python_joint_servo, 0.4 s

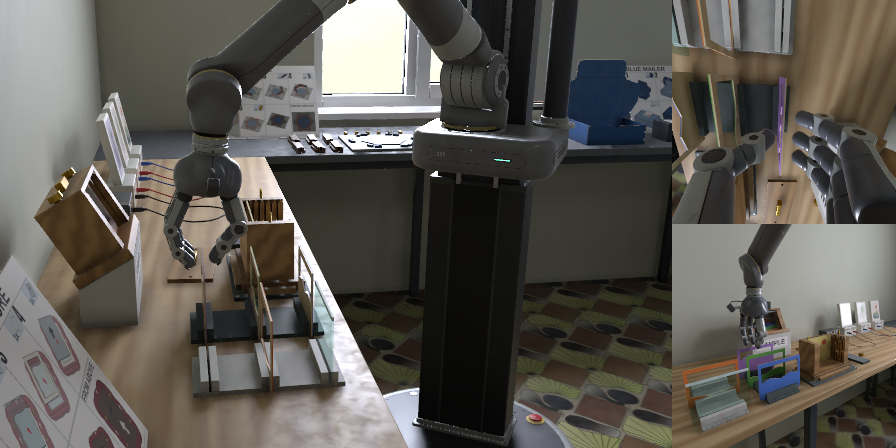R joints 13 47 -24 87 7 53 -1, 617 -325 146, 5 -8 -100, 55 -83 10, 22, tips 0 -24 176, 30 23 178, 0 21 178, -30 23 178. Torso joints 778. Base. Camera 1735 382 596, -88 -36 -29, -39 92 2
arm.servo_j([0.221, 0.821, -0.420, 1.517, 0.118, 0.923, -0.010])
arm.gripper.move(0.022)
arm.move_thumb(0.000, -0.024, 0.176)
arm.move_index(0.030, 0.023, 0.178)
arm.move_middle(0.000, 0.021, 0.178)
arm.move_ring(-0.030, 0.023, 0.178)
torso.move(0.778)
base.move(0.000, 0.000, 0.000)

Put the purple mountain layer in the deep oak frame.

arm.servo_j([0.228, 0.844, -0.408, 1.523, 0.141, 0.882, -0.005])
arm.gripper.move(0.008)
arm.move_thumb(0.000, -0.016, 0.176)
arm.move_index(0.030, 0.016, 0.178)
arm.move_middle(0.000, 0.014, 0.178)
arm.move_ring(-0.030, 0.016, 0.178)
